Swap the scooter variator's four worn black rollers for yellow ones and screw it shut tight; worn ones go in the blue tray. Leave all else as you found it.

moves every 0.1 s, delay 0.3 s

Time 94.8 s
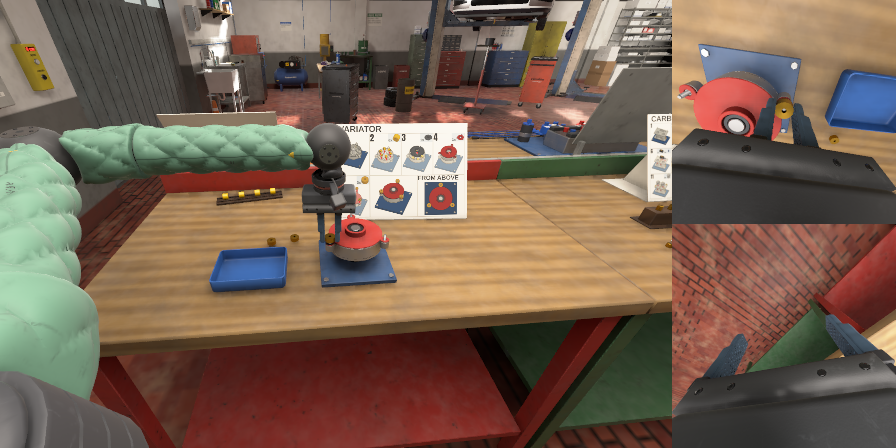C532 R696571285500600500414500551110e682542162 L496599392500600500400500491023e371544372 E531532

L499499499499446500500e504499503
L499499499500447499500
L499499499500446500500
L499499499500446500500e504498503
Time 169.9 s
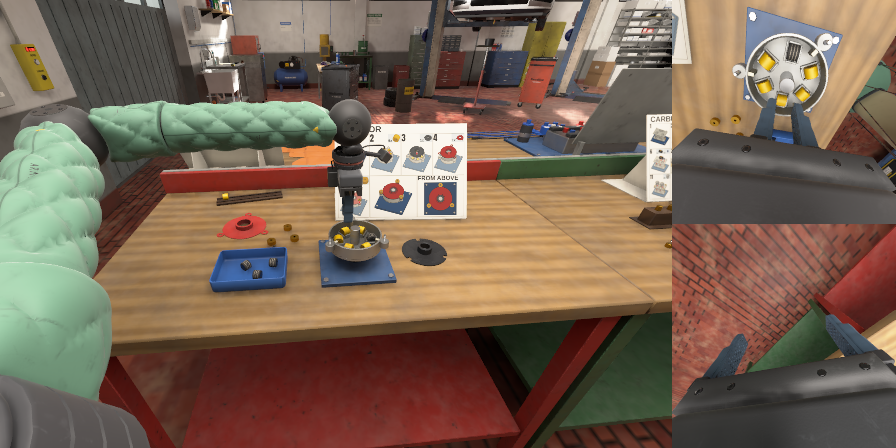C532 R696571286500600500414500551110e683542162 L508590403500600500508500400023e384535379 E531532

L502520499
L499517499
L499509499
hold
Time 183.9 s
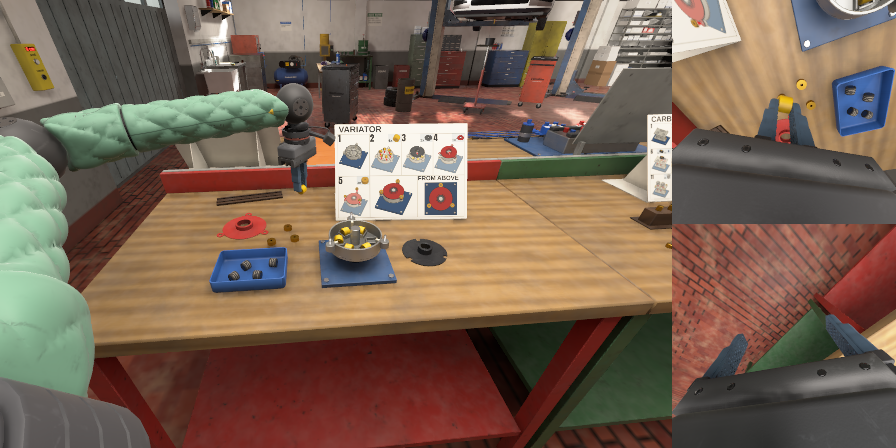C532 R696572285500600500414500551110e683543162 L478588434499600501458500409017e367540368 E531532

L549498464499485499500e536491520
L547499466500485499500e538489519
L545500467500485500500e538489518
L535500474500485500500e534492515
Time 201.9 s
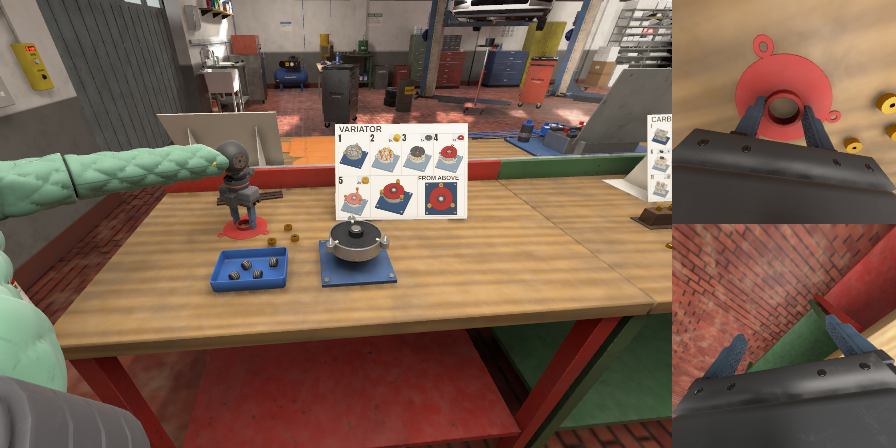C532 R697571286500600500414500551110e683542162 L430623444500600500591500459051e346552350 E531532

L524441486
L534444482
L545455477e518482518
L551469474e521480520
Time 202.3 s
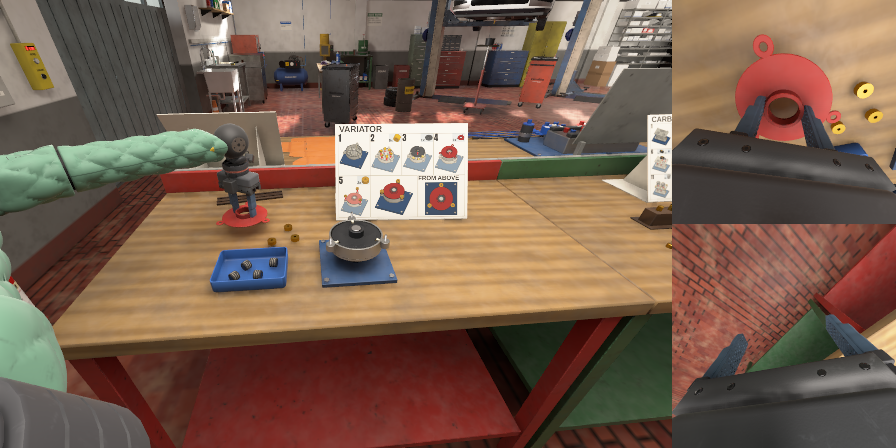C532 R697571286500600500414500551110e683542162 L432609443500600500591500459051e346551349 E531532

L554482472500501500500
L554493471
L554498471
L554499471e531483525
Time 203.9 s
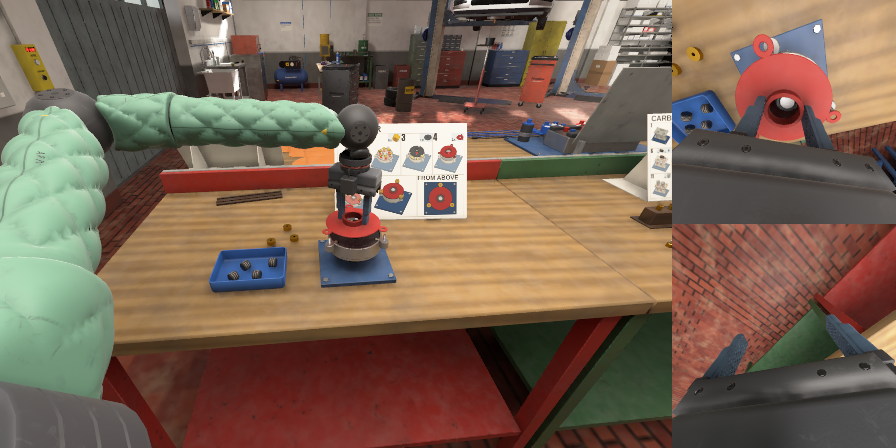C532 R696572285500600500414500551110e682542162 L510594403500600500591500458051e386530379 E531532

L499498500
hold
hold
hold
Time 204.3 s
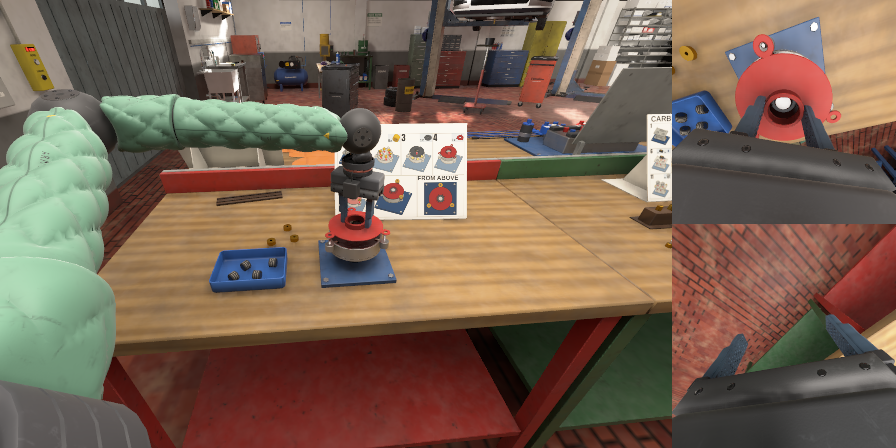C532 R696572285500600500414500551110e682542162 L511595402500600500591500458051e387531379 E531532

L497499500
hold
L497499500
hold
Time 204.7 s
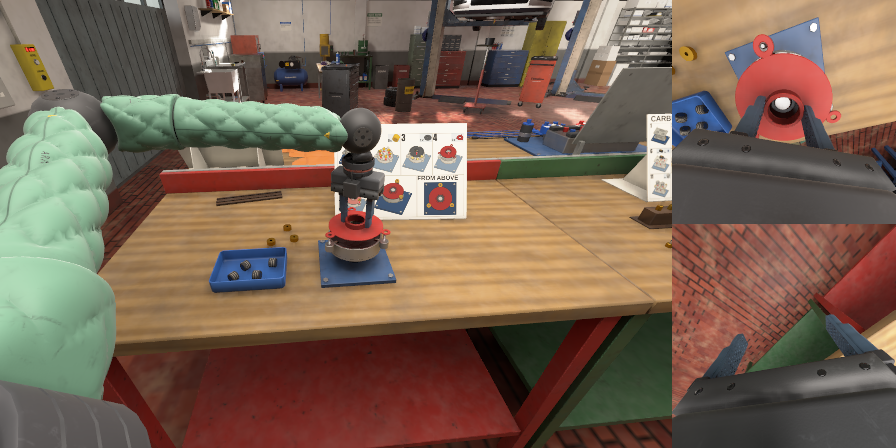C532 R696572285500600500414500551110e682542162 L511595403500600500591500458051e387531379 E531532

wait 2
L499499500
L499501500
L499503499
L499504499
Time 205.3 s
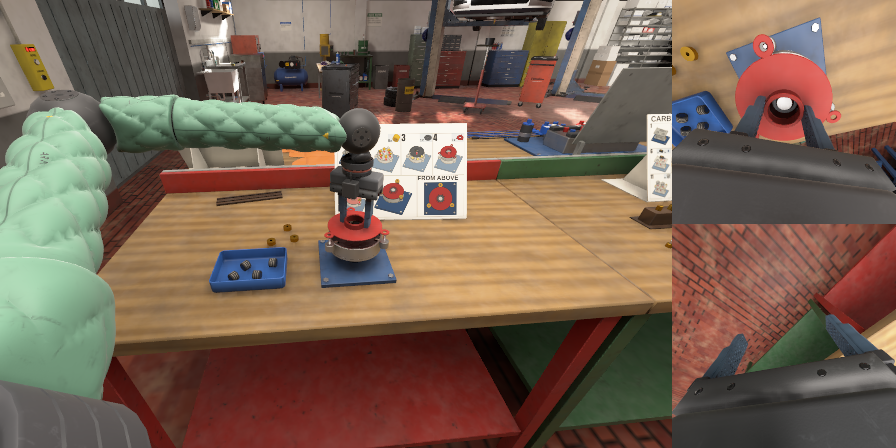C532 R696572285500600500414500551110e682542162 L511595403500600500591500458051e386531379 E531532

L499504499
L499504500
L498504500
L498504500
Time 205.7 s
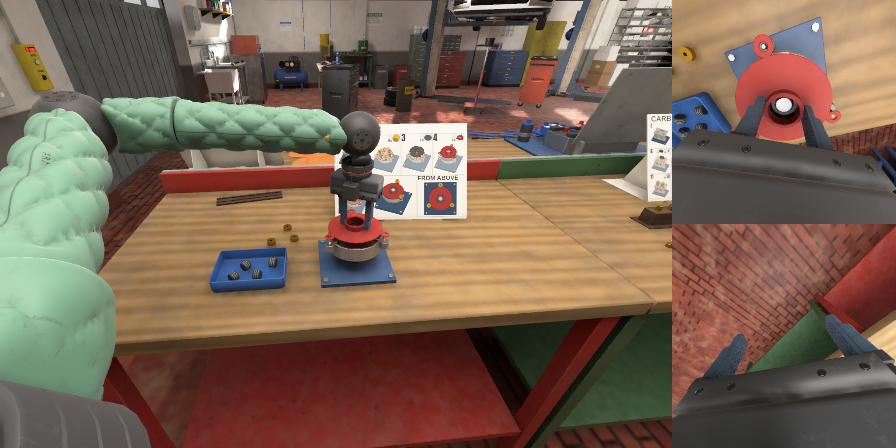C532 R696572285500600500414500551110e682542162 L511597403500600500591500458051e387532379 E531532

L498504499
L499504499
L499503500
hold
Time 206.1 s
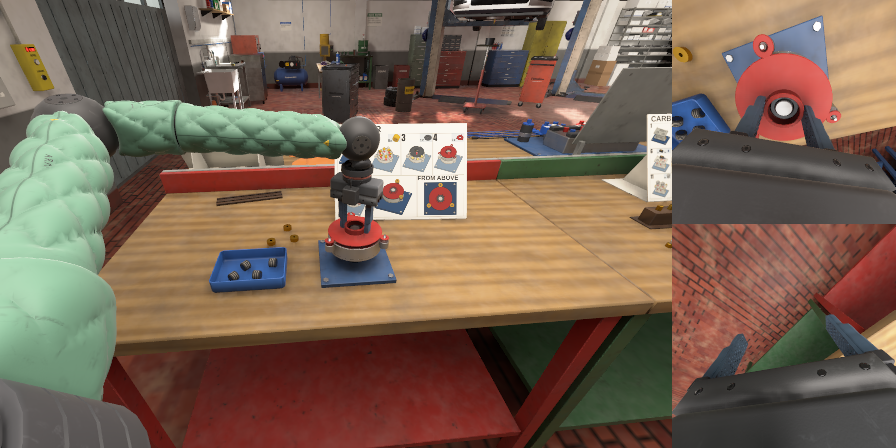C532 R696572285500600500414500551110e682542162 L511599403500600500591500458051e387533380 E531532

hold
L498499499500500500515
hold
hold
hold
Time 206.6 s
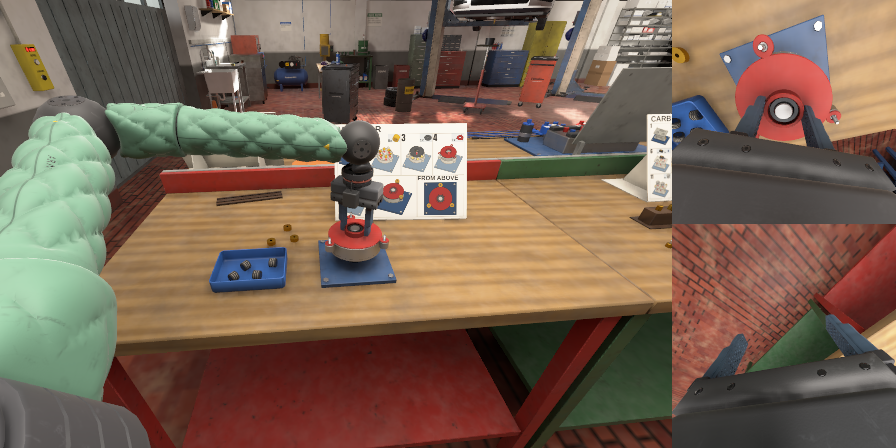C532 R696572285500600500414500551110e682543162 L511601403500600500591500458051e387533380 E531532

hold
L499493500
L499485500500500500476
L496477501500502500500
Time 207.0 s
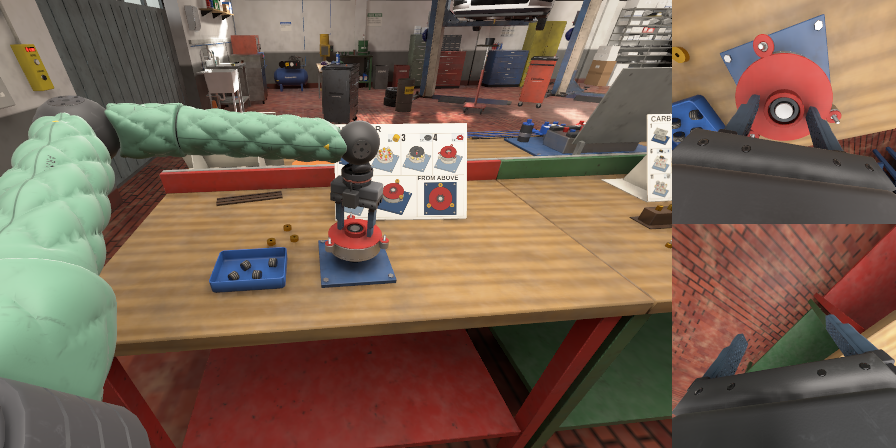C532 R696572285500600500414500551110e682542162 L511601403500600500591500458066e387533380 E531532

L492473503500505500500e500491498
L483480507500510500500e493495495
L473491513500515500500e486505493
L462499520500518500500e477511489
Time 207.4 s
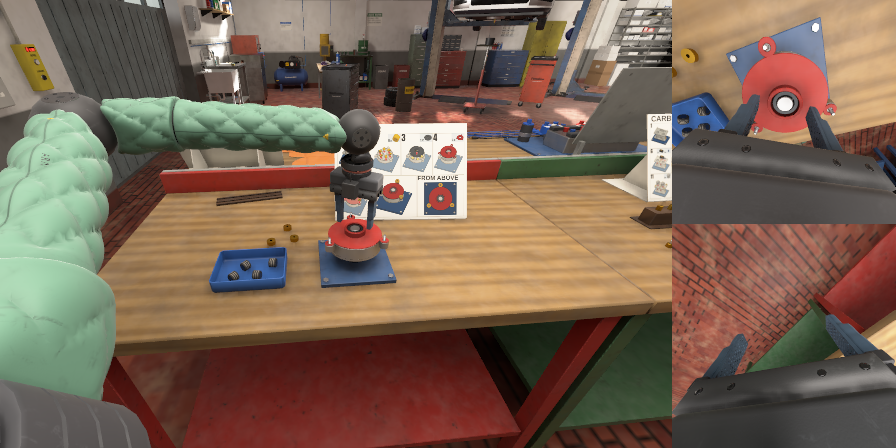C532 R696572285500600500414500551110e682542162 L510594403500600500590500456055e386532379 E531532

L453503525500519500500e471514485
L448514527500519500500e471518484
L445529528500519500500e471522483
L450543526500519500500e478520486
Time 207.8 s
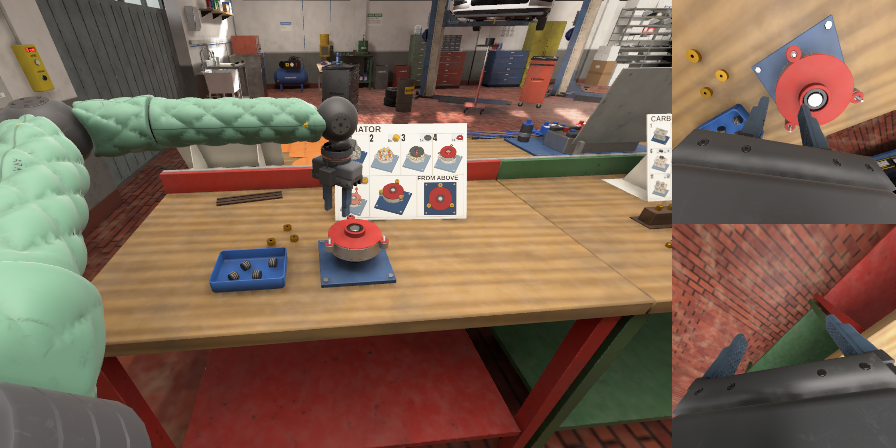C532 R696572285500600500414500551110e682542162 L500590409500600500579500439042e377533375 E531532

L459551521500519500500
L471545515500516500500
L483531509501512500500
L492517504501507500500
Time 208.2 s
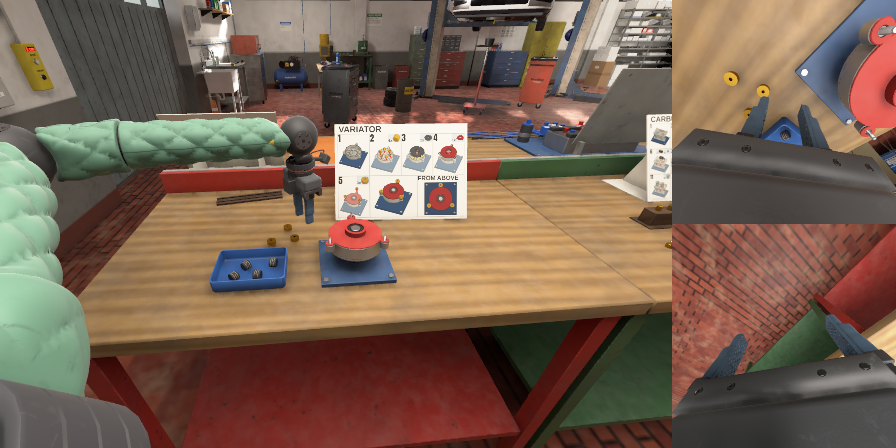C532 R697571285500600500414500551110e683542162 L476605422500600500555500417042e364541366 E531532

L497507500
hold
L500499498500500500500
L500498499
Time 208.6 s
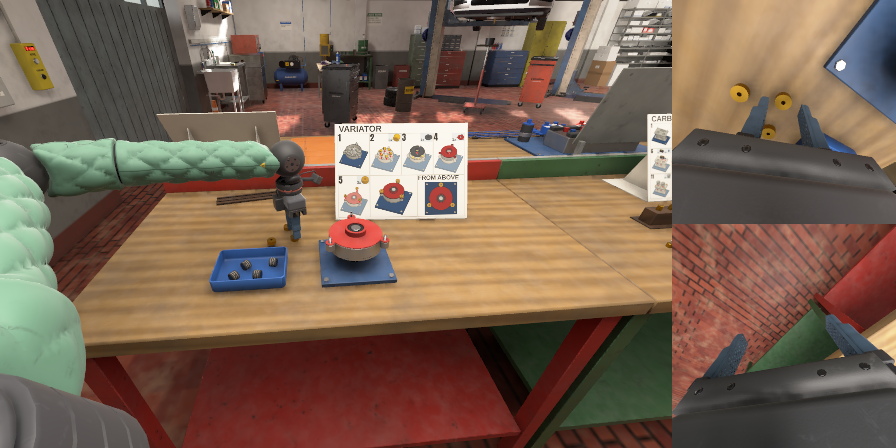C532 R696571285500600500414500551110e683542162 L470618426500600500542500409042e360547363 E531532

hold
hold
L499499499
hold
L500499498
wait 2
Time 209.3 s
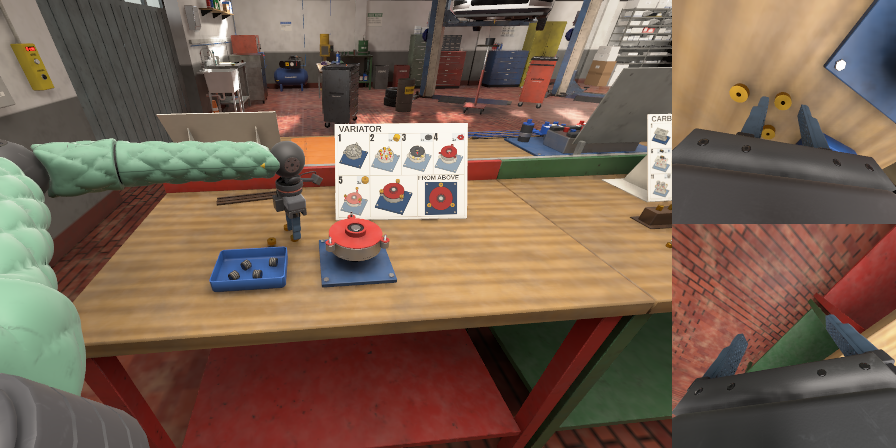C532 R696571285500600500414500551110e683542162 L470618426500600500542500409042e360547363 E531532

hold
L499506500
L500513501
L500513501
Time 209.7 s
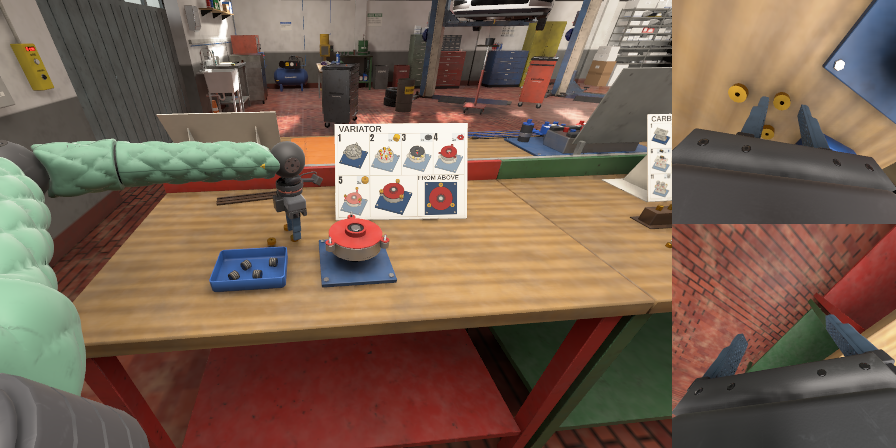C532 R696571285500600500414500551110e683542162 L470618425500600500542500409042e360547363 E531532

L499508500500500500460
L499503499500500500460
L499500499500500500460
L499499499501500500466
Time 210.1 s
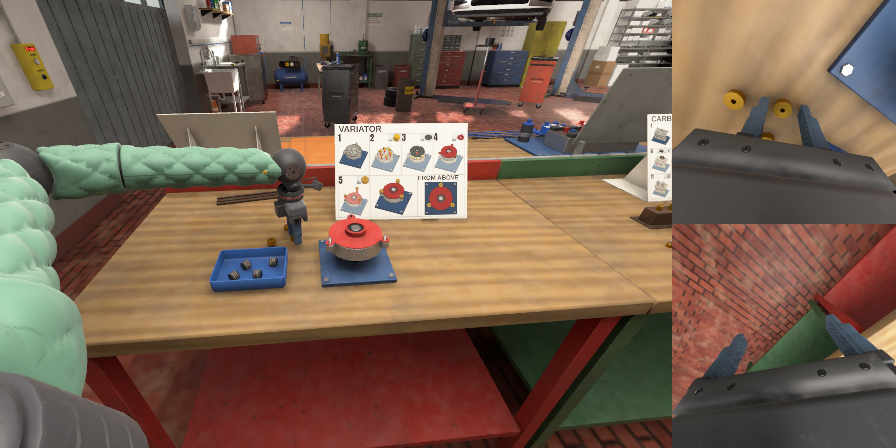C532 R696571286500600500414500551110e683542162 L470623426500600500542500409042e361548364 E531532

hold
L499498499500500500500
hold
hold
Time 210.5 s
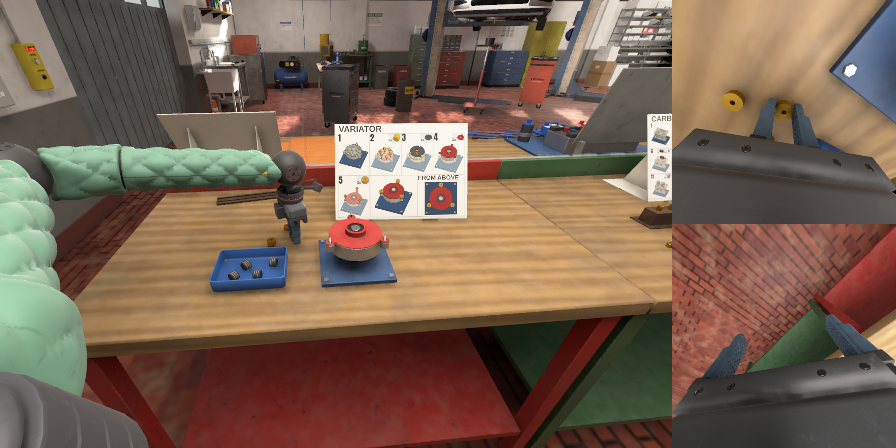C532 R696571285500600500414500551110e683542162 L470624426500600500542500409024e361548364 E531532

L500499499
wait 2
L499491499500495500500
L500480499500488500500
L504464497500475500500e506488504
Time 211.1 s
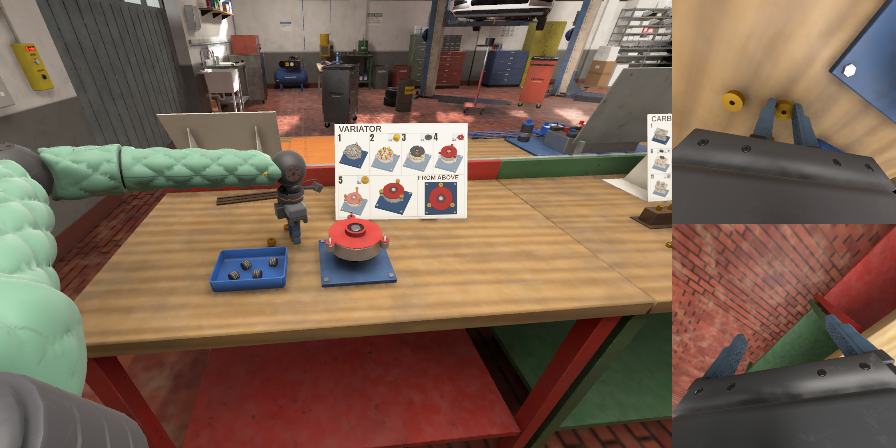C532 R696571285500600500414500551110e683542162 L470624426500600500542500409024e361548364 E531532

L510450493500464500500e509484506
L522444487500460500500e516482511
L533445482500459500500e523480516
L543454477500458500500e530478520
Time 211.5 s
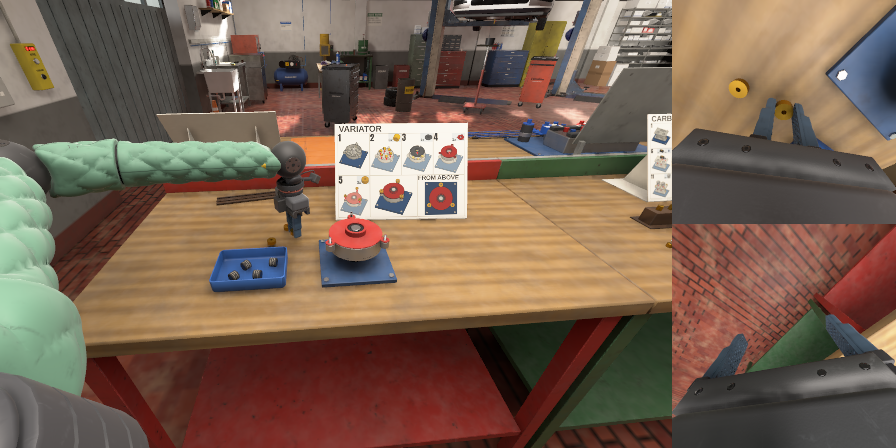C532 R696571285500600500414500551110e683542162 L470618425500600500554500416024e361546364 E531532

L550468473499457500500e536477523
L553484471499458500500e542480525
L553494471500458500500e543482524
L552499471500458500500e545483523
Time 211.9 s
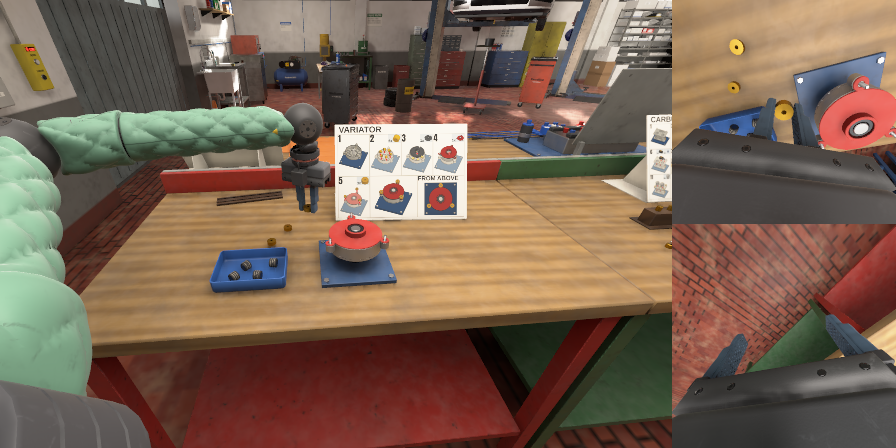C532 R697572286500600500414500551110e683542162 L484594418500600501595500469024e368538368 E531532

L551499471500458499500e548484522
L547504473500457499500e547487520
L539509477500459499500e541490516
L529511483500462499500
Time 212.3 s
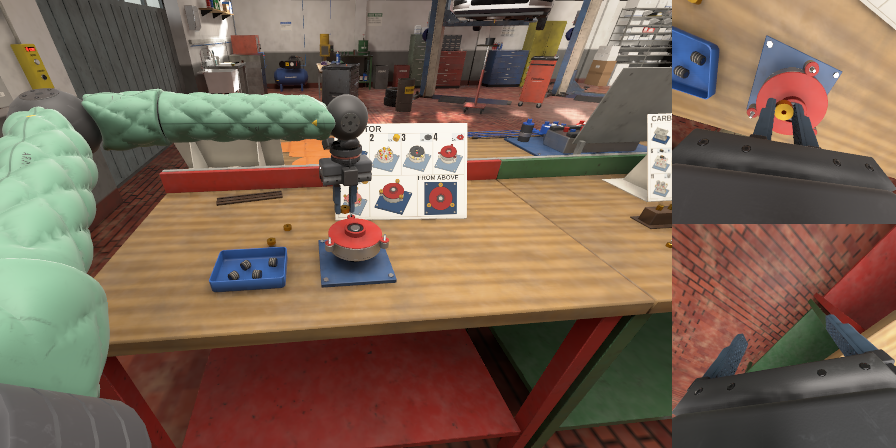C532 R696572285500600500414500551110e682542162 L507589406499600500595501532024e384529377 E531532

L518511489500468500500
L508507494500481500500
L501503498500494499500
hold
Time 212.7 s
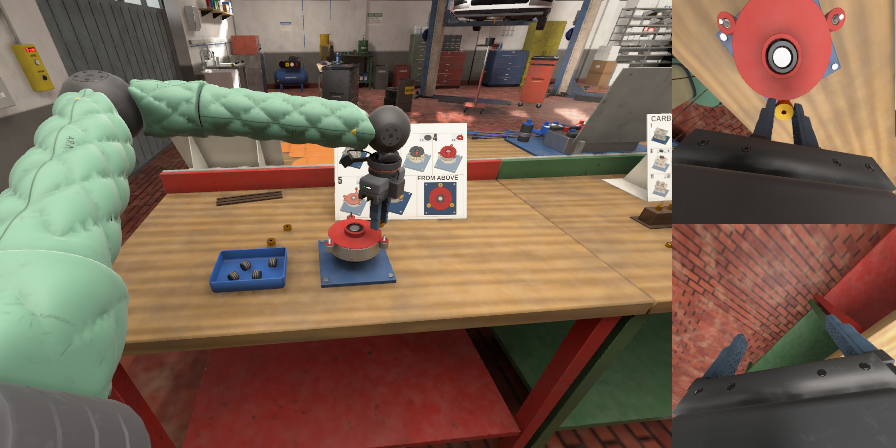C532 R696572285500600500414500551110e682542162 L524592397500600500564500577024e400524384 E531532

hold
hold
hold
hold
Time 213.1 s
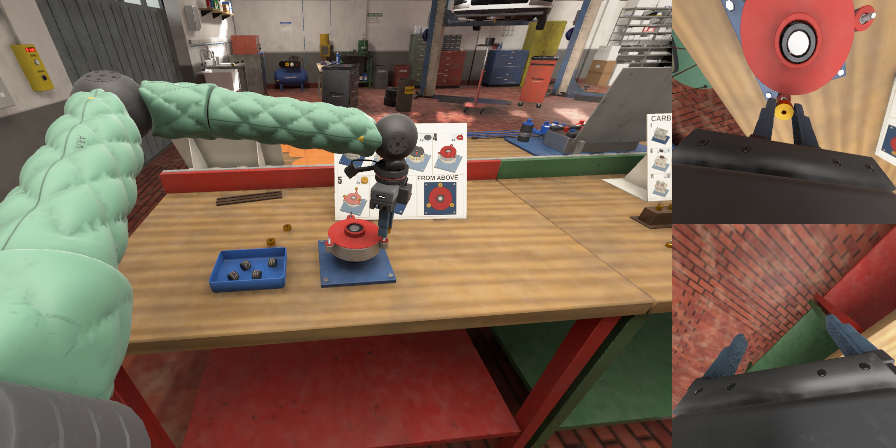C532 R696572285500600500414500551110e682542162 L528596395500600500544500590024e402524385 E531532

hold
L498498500
L497498501
hold
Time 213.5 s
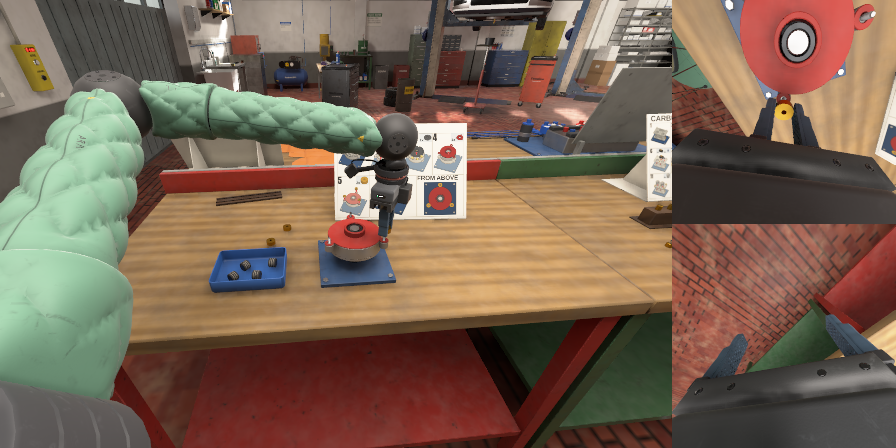C532 R696572285500600500414500551110e682542162 L528596395500600500544500590024e402524385 E531532

hold
L499499499
hold
L499501499
L499503499
L499504499
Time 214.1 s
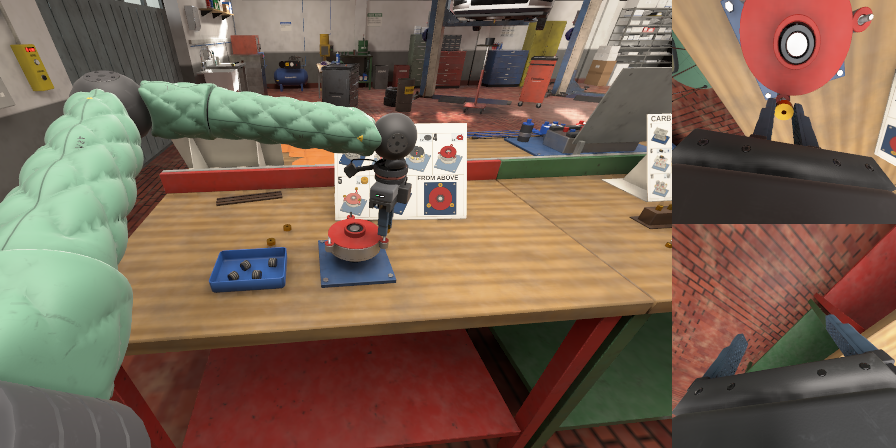C532 R696572285500600500414500551110e682542162 L528595395500600500545500590024e402524385 E531532

L498503500
L498503500
L499504499
L499504499
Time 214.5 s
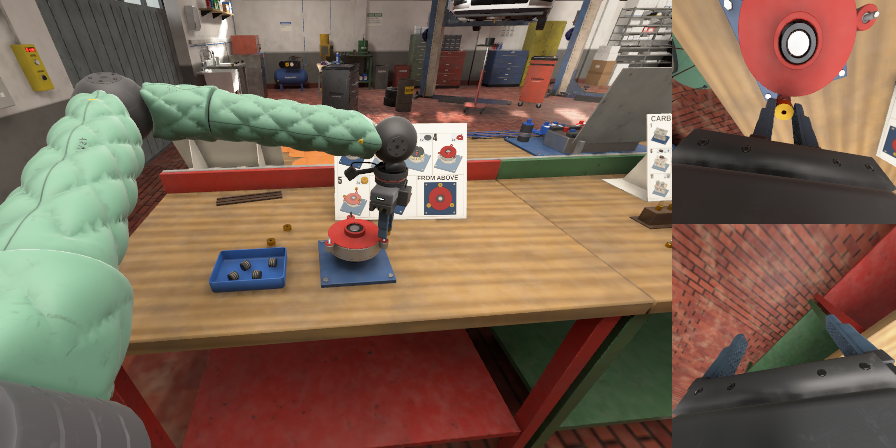C532 R696572285500600500414500551110e682542162 L528597395500600500545500590024e402525385 E531532

L498503500
hold
hold
L499499500500522500500e508502503
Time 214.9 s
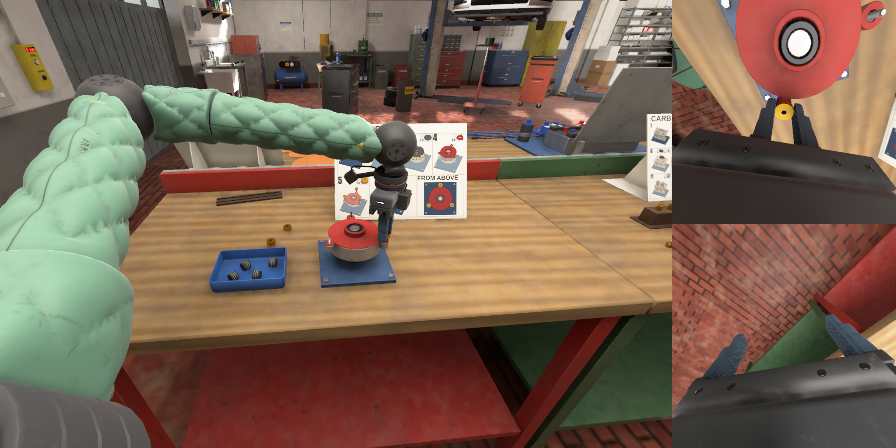C532 R696572285500600500414500551110e682542162 L528599395500600500545500590024e402526385 E531532

L499499500500545500500
L499499500500553500500e506505503
L499499500500554500500
L499499500500555500500
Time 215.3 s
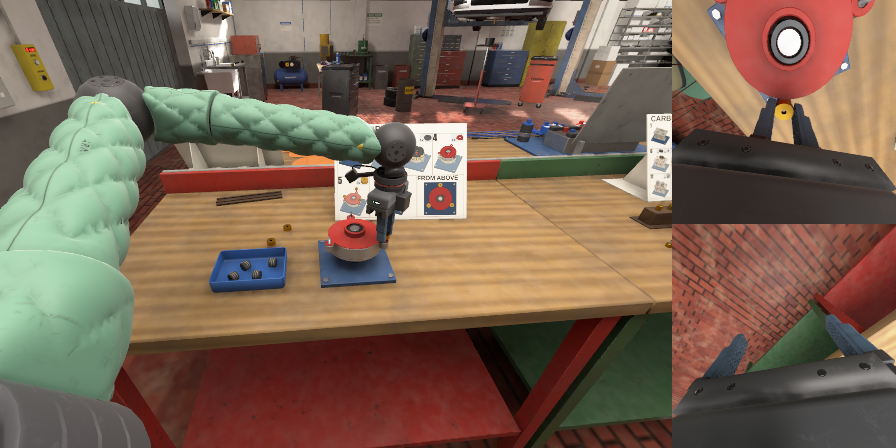C532 R696572285500600500414500551110e682542162 L528600395500600500563500577024e402526385 E531532

L499499500500554500500e508506504
L499499500500554500500
L499499500500554500500e507504503
L499499500500554500500
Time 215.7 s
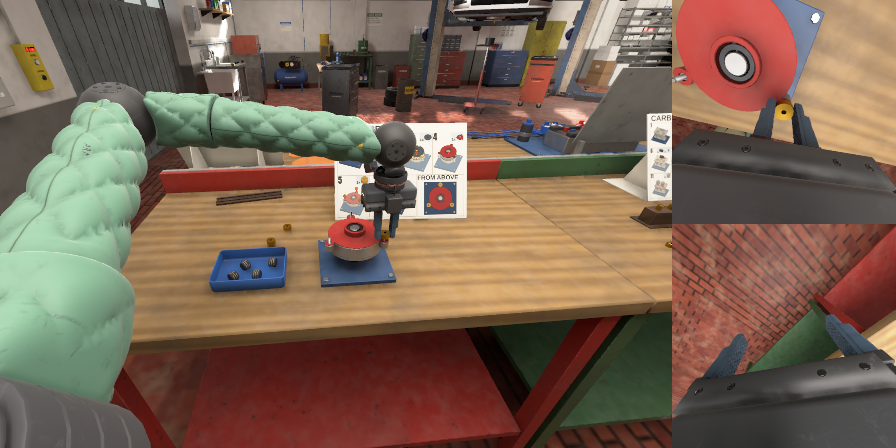C532 R696571285500600500414500551110e682542162 L528599395500600500600500507024e402529386 E531532

L500499500500553500500
L500499499500554500500e506506504
L499499499501555500500
L499499499500553500500e506504503
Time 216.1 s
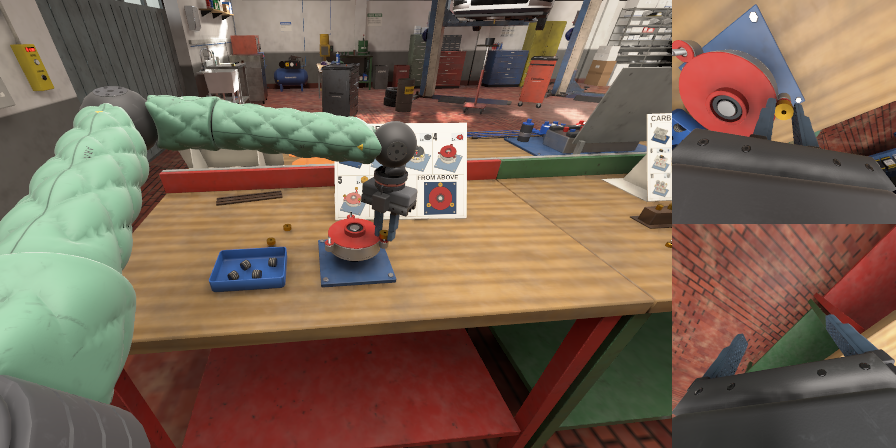C532 R696571285500600500414500551110e682542162 L528599395500600500580500439024e402531386 E531532

L499499499500553500500
L499499499500554499500e505504502
L499499499500553499500
L499499499500553500500
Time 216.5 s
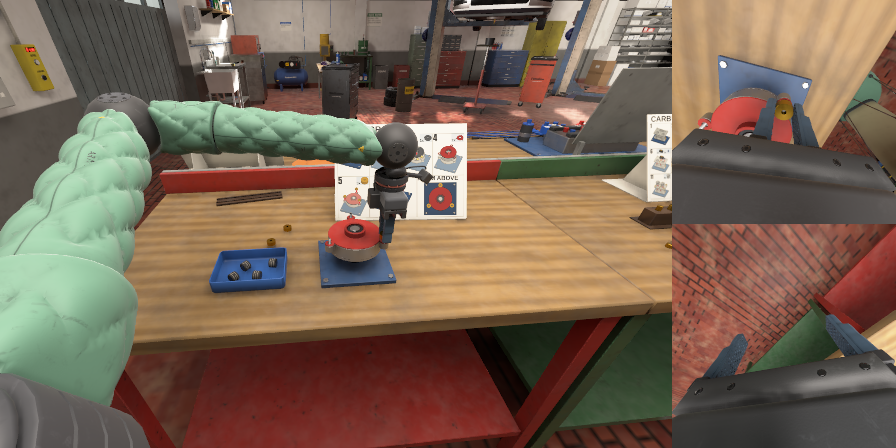C532 R696572285500600500414500551110e682542162 L528600395499600500500500400024e402533387 E531532

L499499499500554500500e506506503
L499499499500554499500
L499499499500555500500e504503502
L499499499500553500500
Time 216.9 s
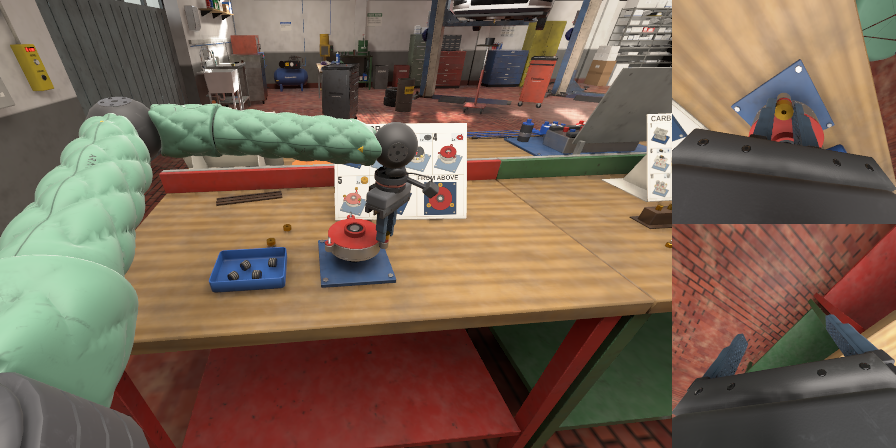C532 R696572285500600500414500551110e682542162 L528600395499600500434500424024e402535387 E531532

L499499499499554500500
L499499499499553500500e505505503
L499499499500554500500
L499499500500554500500e505505503
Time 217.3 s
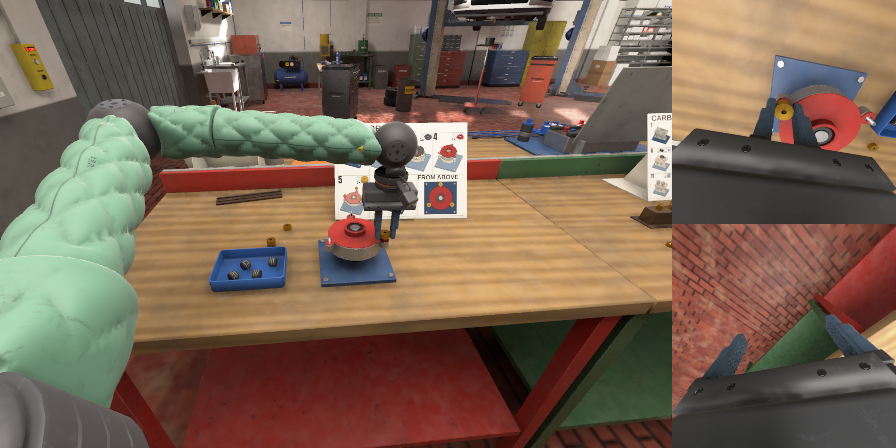C532 R696571285500600500414500551110e682542162 L528599394500600501400500506024e402536387 E531532

L499499500500555500510
L499499500500540500508e505502502
L499499500500518500500
hold
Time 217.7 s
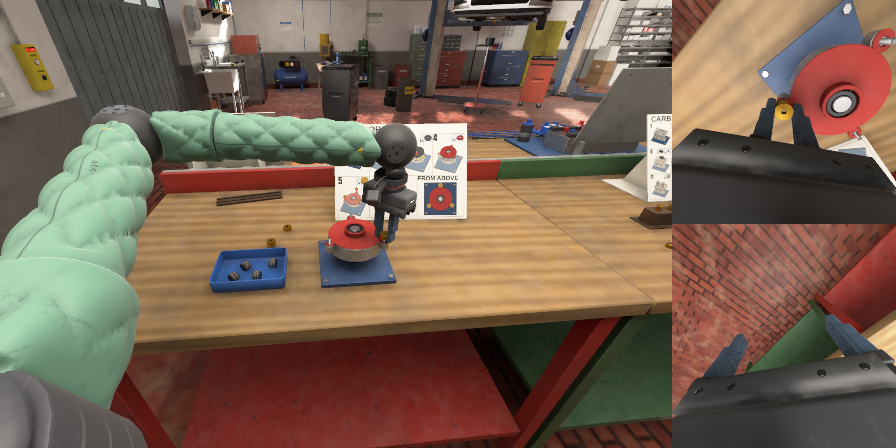C532 R696572285500600500414500551110e682543162 L528600395500600500436500577024e402539387 E531532

hold
L498499499500485500500
L498499499500464500500
L499499500500451499500e506499502
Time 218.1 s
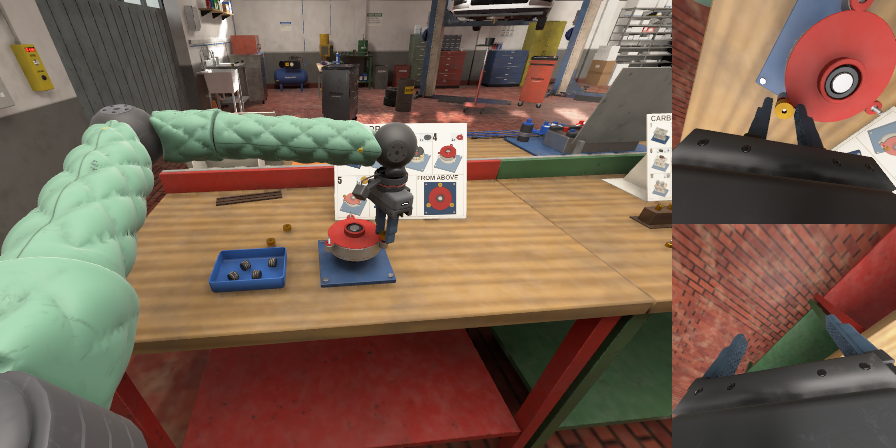C532 R696572285500600500414500551110e682542162 L528600395500600500458500591032e401538387 E531532

L499499500500447499500
L499498499500446500500e506498502
L498499499500446500500e506496501
L499499500500446500500
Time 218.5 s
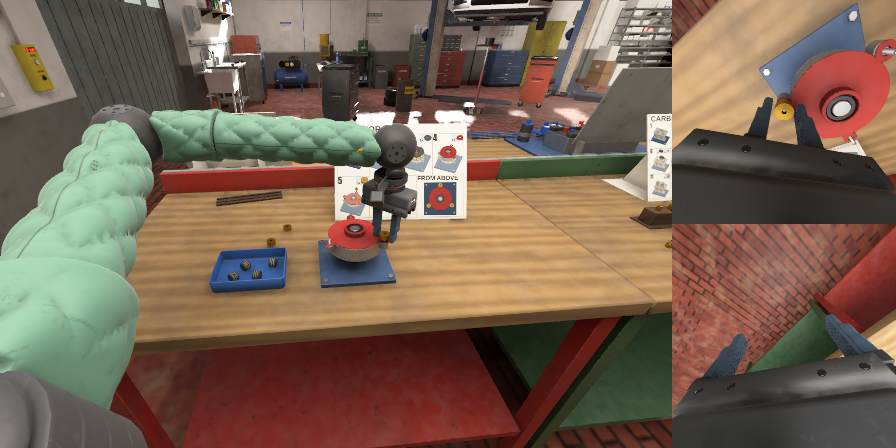C532 R696572285500600500414500551110e682543162 L528600395500600500416500555032e401538387 E531532

L499498500500447500500
L499499500500446500500e506497502
L498499499500446499500
L498499499500447499500e505496501
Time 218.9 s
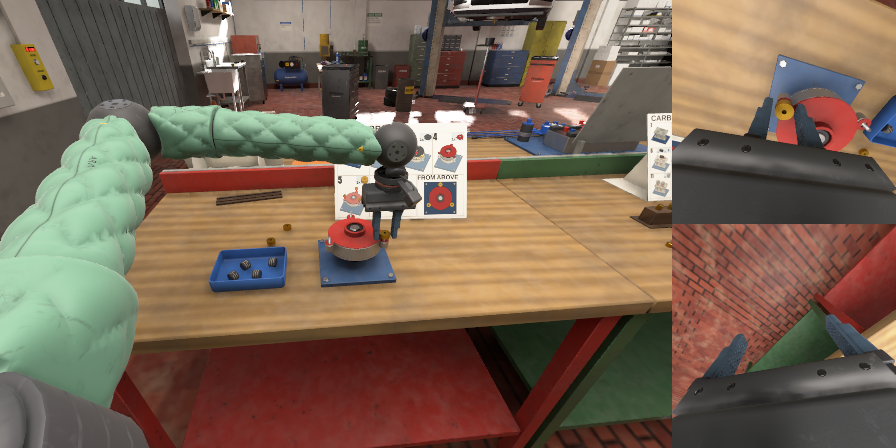C532 R696571285500600500414500551110e682542162 L528600395500600500403500477032e402536387 E531532

L499499499500447500500
L499498500500446500500
L499499500500447500500e505496501
L498499500500446500500
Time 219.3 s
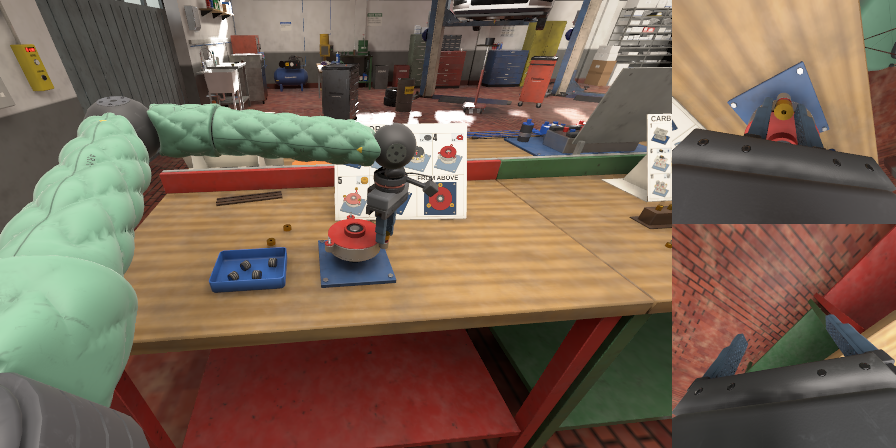C532 R696572285500600500414500551110e682543162 L528600395500600500451500413032e402535387 E531532

L498498499501446500500
L498498499501446500500e507497502
L499499500500447500500
L499499500500446500500e507496502
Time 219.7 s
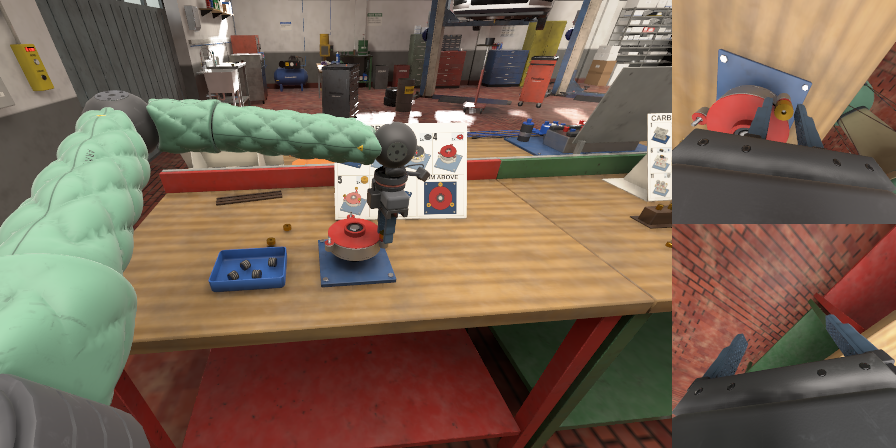C532 R696571285500600500414500551110e682542162 L528600395500600500530500405032e402532386 E531532

L499500500500445500500
L499498500500446500500e506494501
L498499499500446500500
L498498499500446500500e505495501
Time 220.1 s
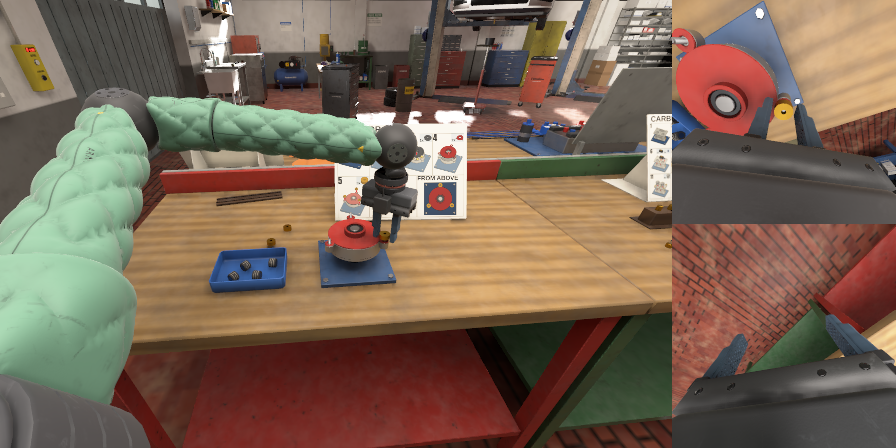C532 R696572285500600500414500551110e682542162 L528600395500600500590500456032e402531386 E531532

L498499499500445500500
L499499500501446500500e505494501
L499499500500447500500
L499498500500453500468
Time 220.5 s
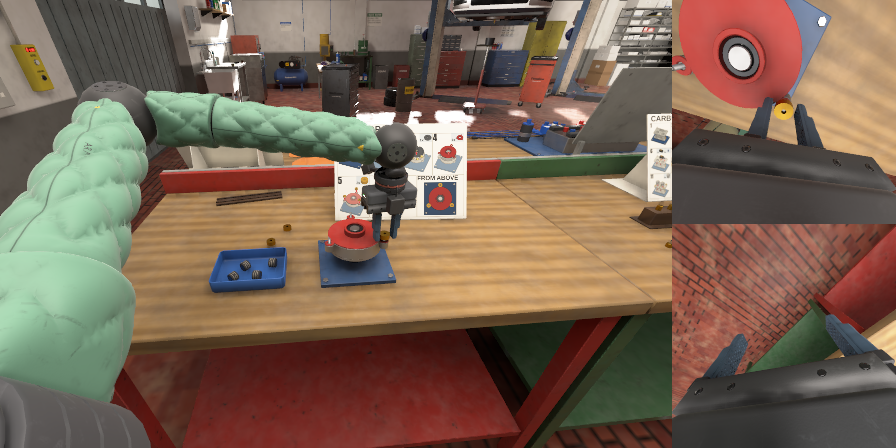C532 R696572285500600500414500551110e682543162 L528600395500600500593500536032e402529386 E531532

L498499500500473500500
L498499499
hold
hold
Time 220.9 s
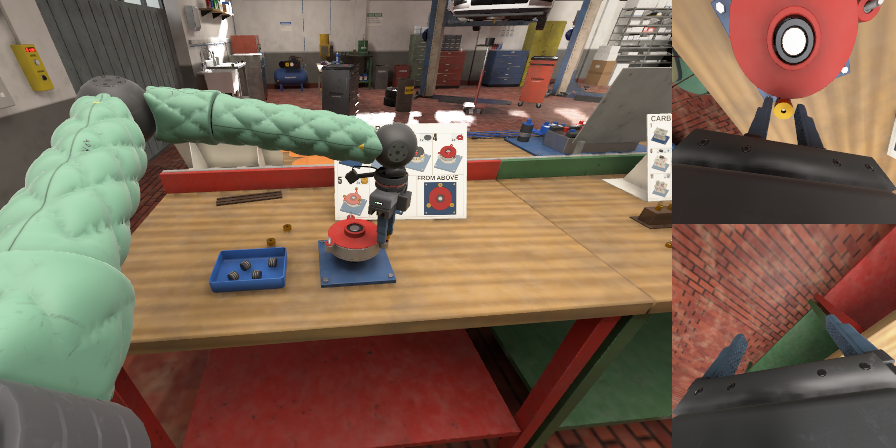C532 R696572285500600500414500551110e682542162 L528600395500600500550500586032e403526386 E531532

hold
L499499500500507500500
L499499500500527500500e505500502
L499499500500545499500
L499499500500552500500
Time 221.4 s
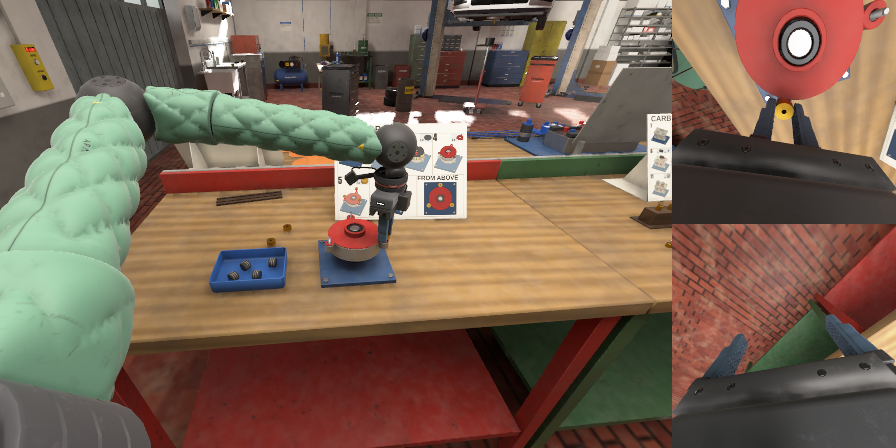C532 R696572285500600500414500551110e682542162 L528600395500600500545500590024e403526385 E531532

L499499500500554500500e504508504
L499499500500554499500
L499499500500554499500e504504502
L499499500500554500500
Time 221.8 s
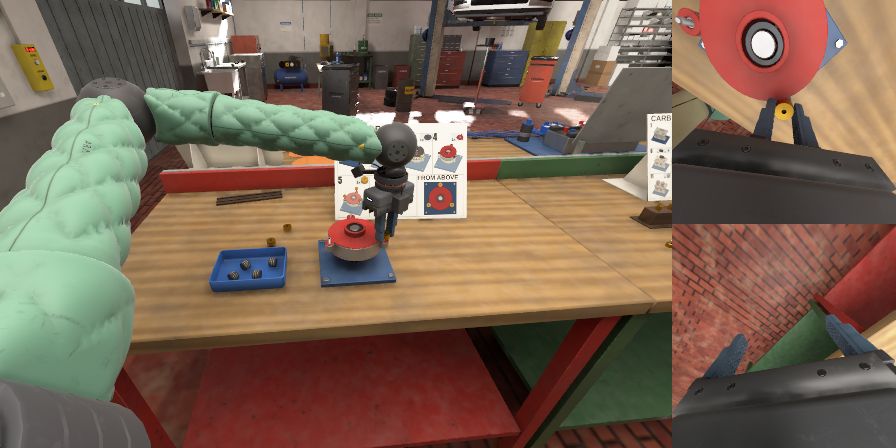C532 R696571285500600500414500551110e682542162 L528600395499600500586501551024e403528386 E531532

L499499500500554500500
L499499500500555499500e504507503
L499499500500553500500
L499499500500553500500
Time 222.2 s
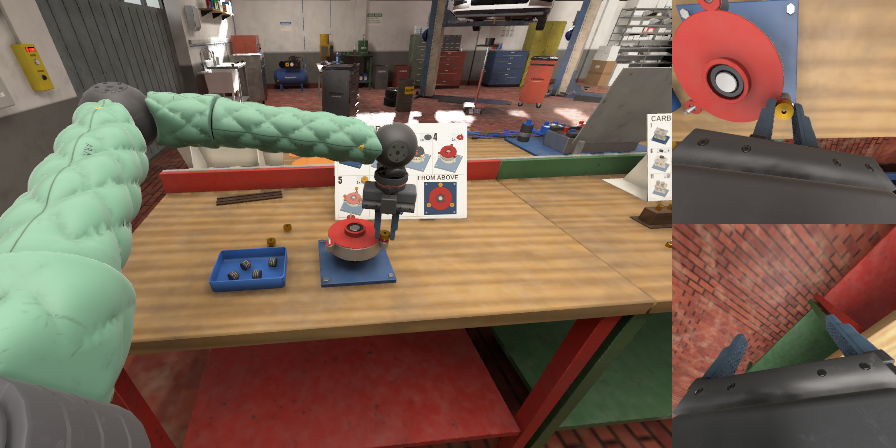C532 R696571285500600500414500551110e682542162 L528600395499600500596501473024e403529386 E531532

L499499500499554499500e504505502
L499499500499553500500
L499499500500553500500
L499499500500554499500e506507503
